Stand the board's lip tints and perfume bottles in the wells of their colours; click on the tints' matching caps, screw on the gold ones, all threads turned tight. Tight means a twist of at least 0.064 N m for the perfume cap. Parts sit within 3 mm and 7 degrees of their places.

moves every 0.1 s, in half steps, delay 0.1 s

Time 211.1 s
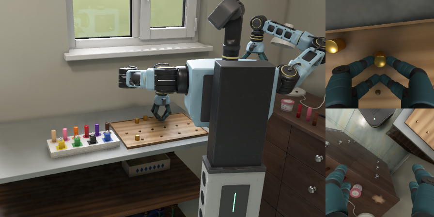C521 R614606672500600500412500548112t519434631i519566631m481566631r481434631e672573627 L503683689499600500595500530017t518517631i519484631m481494628r481507627e465610625

L499462498t500488496i500518493m500507497r500493497
L495424494i500520492m500508496
L483394482500494500500t500487495i500521491m500509496r500491496e468454484
L464382466500490500500t500486495i500522491m500510495r500490496e452448467
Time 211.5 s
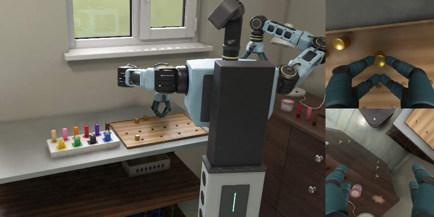C521 R614606672500600499412500548112t519434631i519566631m481566631r481434631e672573627 L502674688499600501595500531017t518517631i519484631m481494628r481506627e462606623

L444394447499482498500t500485494i500523489m500511494r500489494e439454449
L426412431499476498500i500524489m500512494r500488494e430460431
L414440419497470499500e428472417
L406464412498464501500
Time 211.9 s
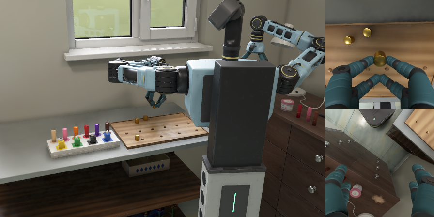C521 R614606672500600499412500548112t519434631i519566631m481566631r481434631e672574627 L494660681500600501592500540017t518517631i519484631m481495627r481506627e455601617

L402482409498460501500
L400492410498458501500
L400498408497456499500
L400500408497454499500
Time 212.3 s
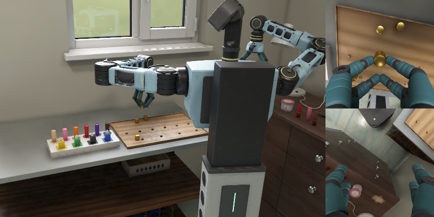C521 R614606672500600499412500548112t519434631i519566631m481566631r481434631e672574627 L476657665500600501579499561017t518517631i519484631m481495628r481506627e442598596

L400500410498450501500
L401498412498450501500e478486391
L401498412498450501500
L403498411498450501500
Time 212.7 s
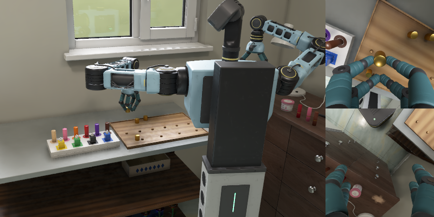C521 R614606672500600499412500548112t519434631i519566631m481566631r481434631e672574627 L462657653500600501563499578017t518517631i519484631m481495628r481506627e438598582

L401500412498448501500
L402498413498448501500
L400498414500448500500
L400498414500450500500
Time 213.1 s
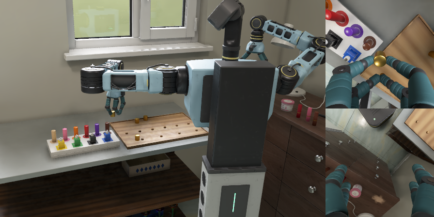C521 R614606672500600500412500548112t519434631i519566631m481566631r481434631e672574627 L446657639500600500538500592017t518517631i519484631m481495628r481506627e437595565

L400500414498450501500
L399498412498452501500
L398498413498452501500
L398498413499454503500e520494444
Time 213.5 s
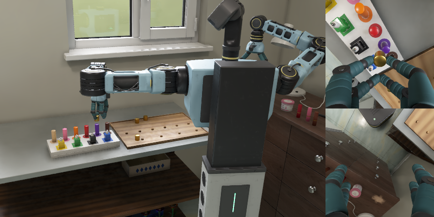C521 R614606672500600500412500548112t519434631i519566631m481566631r481434631e672574627 L429657626501600500511500599017t518517631i519484631m481495628r481506627e440593551

L398500413499456503500e518496454
L397500411501460502500e518500458
L398506413500462500500e514498469
L401512416500466500500e509504481
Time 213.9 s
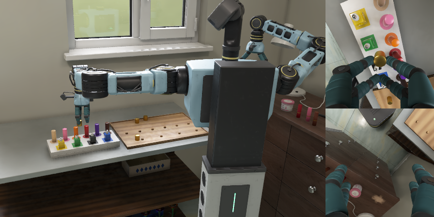C521 R614606672500600500412500548112t519434631i519566631m481566631r481434631e672574627 L412657612500600500487500599017t518517631i519484631m481495628r481506627e443592543

L415520427498472501500
L433526441499480503500
L457528460499488503500
L478524477
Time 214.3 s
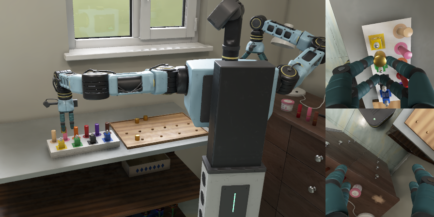C521 R614606672500600500412500548112t519434631i519566631m481566631r481434631e672573627 L399661601501600500472500596017t518517631i519484631m481495628r481506627e444593540

L490514489
L497506495
hold
hold
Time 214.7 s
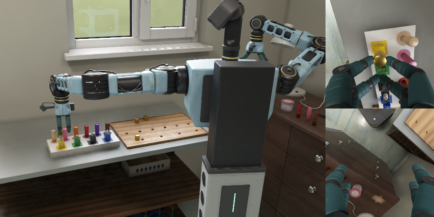C521 R614606672500600500412500548112t519434631i519566631m481566631r481434631e672573627 L397663599500600500471500596017t518517631i519484631m481495628r481506627e444593541

hold
hold
hold
L504498500
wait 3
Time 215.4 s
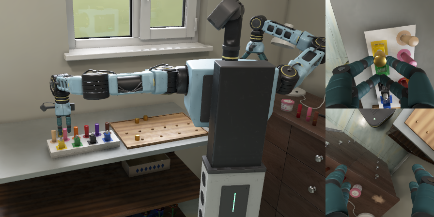C521 R614606672500600500412500548112t519434631i519566631m481566631r481434631e672573627 L397664599500600500471500596017t518517631i519484631m481495628r481506627e444593541

hold
L501502497
L501506497
L501510497
L501512497i500525488
L502514499
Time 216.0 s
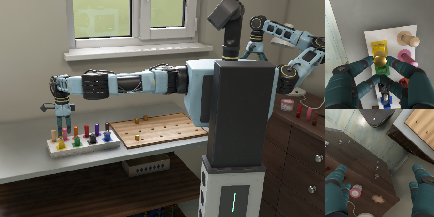C521 R614606672500600500412500548112t519434631i519566631m481566631r481434631e672573627 L397665599500600500471500596017t518517631i519484631m481495628r481506627e444593541

L504514498
L504514498
L504512498
hold
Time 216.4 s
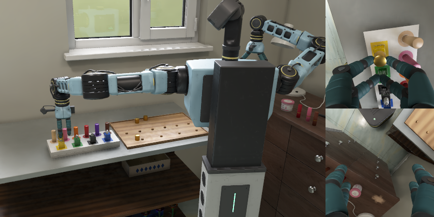C521 R614606672500600500412500548112t519434631i519566631m481566631r481434631e672573627 L397667599500600500471500596017t518517631i519484631m481495628r481506627e444593541

hold
hold
hold
L502502490500548500500
L503502483500596500500
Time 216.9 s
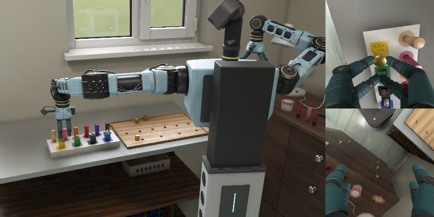C521 R614606672500600500412500548112t519434631i519566631m481566631r481434631e672573627 L397668599500600500471500596017t518517631i519484631m481495628r481506627e444593541

L500502476500636500500e507502486
L496502473500652500500e507506486
L490502474500658500500e503508492
L485502478500660500500e501504497
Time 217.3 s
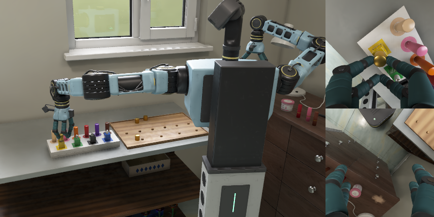C521 R614606672500600500412500548112t519434631i519566631m481566631r481434631e672573627 L397668596499600500531500595016t518517631i519484631m481495628r481506627e445593539

L483502482500660500500e497502504
L478502486500660500500e496506506
L476502491500660500500e494504511
L476502496498660501500e492506515
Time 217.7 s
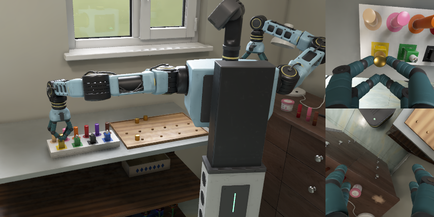C521 R614606672500600500412500548112t519434631i519566631m481566631r481434631e672574628 L394668593500600501596500527016t518517631i519484631m481495628r481506627e445594539

L477502502498660501500e489508518
L477502507498660501500
L479502512498660501500
L483502517498660501500
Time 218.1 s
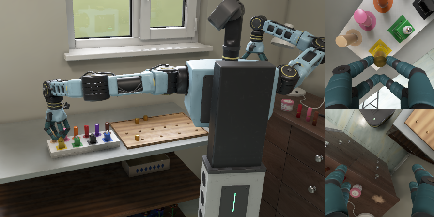C521 R614606672500600500412500548112t519434631i519566631m481566631r481434631e672574628 L390668593500600500588501453016t518517631i519484631m481495628r481506627e444595542

L487502519500660500500
L492502521500660500500
L498502523500660500500e490506520
L505502524499660503500e493506514
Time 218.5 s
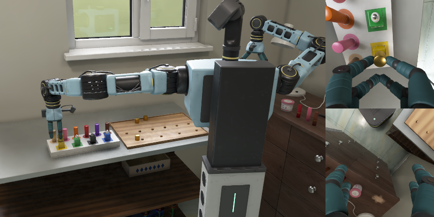C521 R614606672500600500412500548112t519434631i519566631m481566631r481434631e672574627 L388668597500600500520500402016t518517631i519484631m481495628r481506627e442595546

L510502522499660503500e496506511
L516502519501660502500e498502505
L518502516500660500500e501502502
L521502512500660500500e502502499
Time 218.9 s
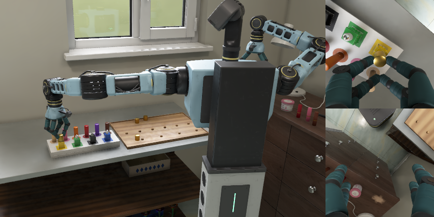C521 R614606672500600500412500548112t519434631i519566631m481566631r481434631e672574627 L389668600500600500437500422016t518517631i519484631m481495628r481506627e441596547

L525502506500662500500e504500494
L527502501500660500500e509502487
L527502496500660500500e509502481
L524502491500654500500
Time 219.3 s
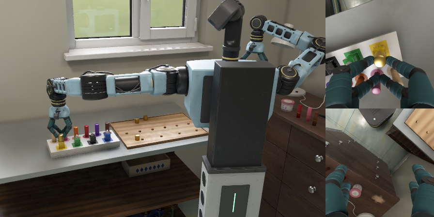C521 R614606672500600500412500548112t519434631i519566631m481566631r481434631e672574627 L392668602500600500400500499016t518517631i519484631m481495628r481506627e442596546

L517502490500620500500
L512502492500578500500
L506502495502542499500
hold
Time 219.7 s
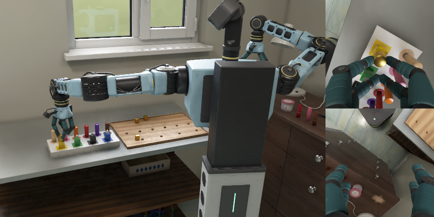C521 R614606672500600500412500548112t519434631i519566631m481566631r481434631e672574627 L395669601500600499423500564016t518517631i519484631m481495628r481506627e443596544

hold
hold
hold
hold
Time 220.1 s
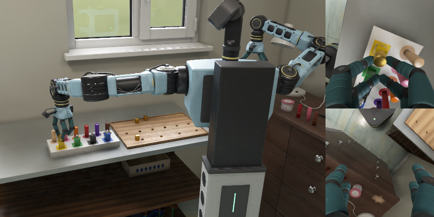C521 R614606672500600500412500548112t519434631i519566631m481566631r481434631e672574627 L396669601500600500429500570017t518517631i519484631m481495628r481506627e443596543

L502504499500500500500t500493498i500513495m500506497r500494497
Lt500501500i500501500m500499500r500499500
Lt500502500i500498500m500498500r500502500
L500502500500492500500t500504500i500496500m500496500r500504500
L495496503500454500500t500507500i500493500m500489501r500511501
L487492506500408500500i500493500m500487502r500513502
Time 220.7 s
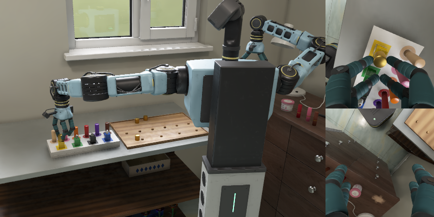C521 R614606672500600500412500548112t519434631i519566631m481566631r481434631e672574628 L396669601500600500427500568023t519520631i519481631m481491628r481509628e443596543

L483492506500374500500t500502500i500496500m500488502r500512502e497504517
L480494505500358500500m500492502r500508502
L478496501501352502500t500499500
L478498495501350502500m500497501r500503501
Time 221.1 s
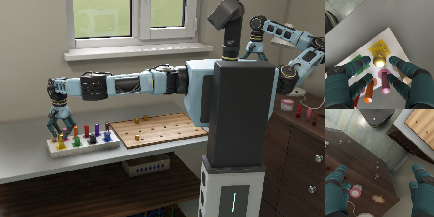C521 R614606672500600500412500548112t519434631i519566631m481566631r481434631e672574627 L392668602500600500400500498032t519524631i519476631m481478630r481522630e442596546

L480498490501350502500
L482498484500348500500
Re502500499 L485498483500348500500e500504500
L488498479500348500500
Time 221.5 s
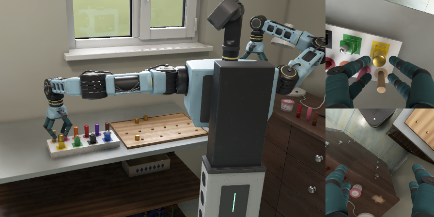C521 R614606672500600500412500548112t519434631i519566631m481566631r481434631e672574627 L389668601500600500427500431032t519524631i519476631m481477631r481523631e441595547

L492498477500350500500
L497498475500350500500
L503498474501350502500
L508498474501348502500e506496480
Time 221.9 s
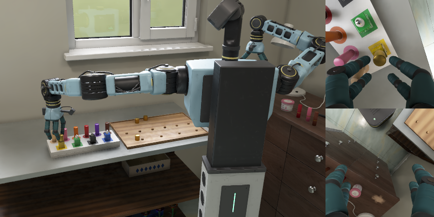C521 R614606672500600500412500548112t519434631i519566631m481566631r481434631e672574627 L388668597500600500502500400032t519524631i519476631m481477631r481523631e442595546

L513498476500348500500e510500478
L517498479500348500500e510500478
L520498482500348500500e510500478
L523498487500348500500
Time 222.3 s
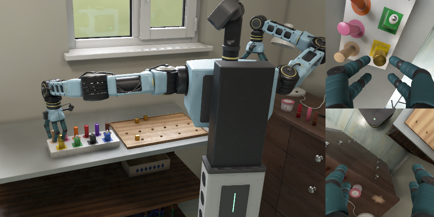C521 R614606672500600500412500548112t519434631i519566631m481566631r481434631e672574627 L389668594500600500576500435032t519524631i519476631m481477631r481523631e443595543

L525498493500348500500
L525498497500350500500
L525498502500350500500
L525498506501348502500e503500492
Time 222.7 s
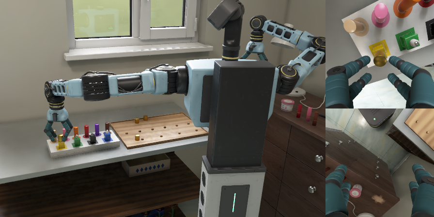C521 R614606672500600500412500548112t519434631i519566631m481566631r481434631e672574627 L393668593500600500599500513032t519524631i519476631m481477631r481523631e445594540

L523498511501348502500
L520498515500348500500
L515498517502348499500
L512498521502348499500
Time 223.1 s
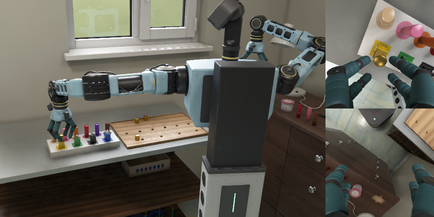C521 R614606672500600500412500548112t519434631i519566631m481566631r481434631e672574627 L396668595500600500547500588032t519524631i519476631m481477631r481523631e445593539

L507498523500348500500e492504515
L502498523500356500500t500494500i500506500m500506500r500495500
L500500515500396500500t500488500i500512500m500512500r500489500
L501502506500440500500t500489500i500512500r500489500
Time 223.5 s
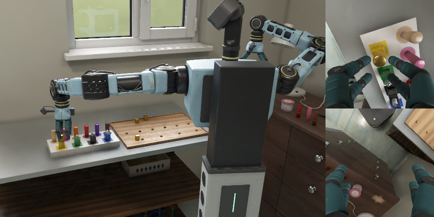C521 R614606672500600500412500548112t519434631i519566631m481566631r481434631e672574627 L397668599500600500479500598026t519521631i519478631m481479631r481521631e444593541

Lt500495498i500509497m500509497r500491497
Lt500487493i500523489m500519490r500481490
Lt500478488i500535479m500529481r500471482
Lt500476487i500535478m500526482r500474482
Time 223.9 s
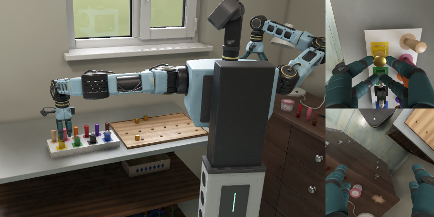C521 R614606672500600500412500548112t519434631i519566631m481566631r481434631e672574627 L397669599500600500462500592017t518516630i519483631m481494627r481506627e444593542

L502498499t500475487i500537477m500524484r500476484
hold
L503498496501508502500t500476488
L505500491501550502500
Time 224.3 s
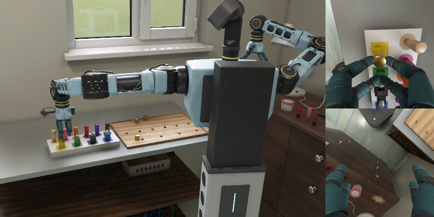C521 R614606672500600500412500548112t519434631i519566631m481566631r481434631e672574627 L397669599500600500462500592016t518515630i519484631m481495626r481505626e444593542

L503500483500596500500
L502500477500632500500
L497502475500650500500e507504486
L493502475500656500500e506506489
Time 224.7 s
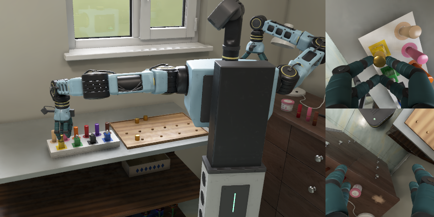C521 R614606672500600500412500548112t519434631i519566631m481566631r481434631e672574627 L397669596500600500523500597016t518515630i519484631m481495626r481505626e445593540

L489502476500658500500e505506491
L484500481500658500500e501506497
L480500485500658500500e497506504
L477502489500658500500e495506509
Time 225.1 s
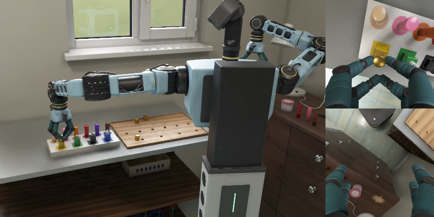C521 R614606672500600500412500548112t519434631i519566631m481566631r481434631e672574627 L395669593500600500584500555016t518515630i519484631m481495626r481505626e445594539

L476502496500660500500e492506515
L476502500500660500500e491506518
L478502506500660500500e490506522
L479500512498658501500e487504524
